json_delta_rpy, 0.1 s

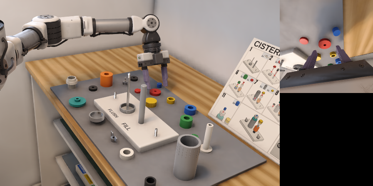R 832 96 48, -4 -43 -90, 100 -10 0, 63. Base. Camera 161 -782 595, 50 73 -47, 84 -53 7

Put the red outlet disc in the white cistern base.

{"arm": {"position": {"x": -0.9, "y": 1.0, "z": -5.9}}}
